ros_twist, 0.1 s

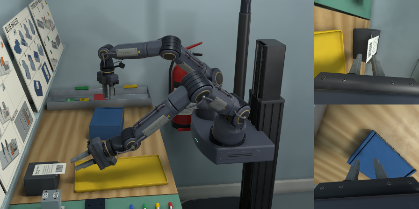R 575 -179 927, 1 0 -100, -63 78 -1, 34. L 708 371 871, 91 -1 -40, 40 -1 91, 24. Base. Camera 584 1734 1641, -12 -92 -37, -99 13 0

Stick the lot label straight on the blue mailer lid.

right_twist: {linear: {x: 0.000, y: 0.000, z: 0.000}, angular: {x: 0.00, y: 0.00, z: 0.00}}
right_gripper: {position: 0.034}
left_twist: {linear: {x: 0.050, y: 0.003, z: -0.026}, angular: {x: 0.00, y: -0.24, z: 0.00}}
left_gripper: {position: 0.024}
cmd_vel: {linear: {x: 0.000, y: 0.000}, angular: {z: 0.00}}
